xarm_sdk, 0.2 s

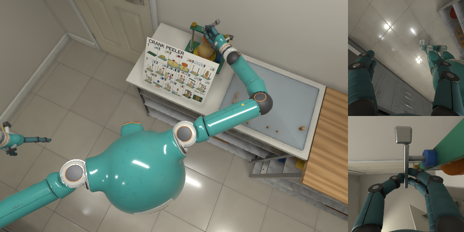R 538 -554 292, 98 20 -8, -6 -6 -100, 1, tips 0 -10 145, 12 9 146, -12 8 147. L 232 430 277, 0 0 -100, 0 -100 0, 126, tips 0 75 145, 12 -74 147, -12 -74 147. Base. Camera -110 -126 1131, 28 -10 -95, -34 -94 0
right.set_servo_cartesian([538.0, -553.8, 292.5, -94.3, -2.5, -78.1])
right.set_gripper_position(10)
right.move_thumb(0.0, -9.7, 144.7)
right.move_index(11.5, 9.4, 146.3)
right.move_middle(-11.5, 8.2, 146.6)
left.set_servo_cartesian([232.0, 430.0, 276.9, 180.0, 0.1, 0.0])
left.set_gripper_position(850)
left.move_thumb(0.0, 75.1, 145.4)
left.move_index(11.5, -74.0, 146.6)
left.move_middle(-11.5, -74.0, 146.6)
base.move(0.0, 0.0, 0.0)

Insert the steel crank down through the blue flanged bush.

right.set_servo_cartesian([538.0, -553.9, 287.4, -94.3, -2.7, -78.1])
right.set_gripper_position(0)
right.move_thumb(0.0, 16.3, 129.7)
right.move_index(11.5, -15.6, 131.7)
right.move_middle(-11.5, -15.3, 134.6)
left.set_servo_cartesian([231.9, 430.1, 276.8, 180.0, 0.1, 0.0])
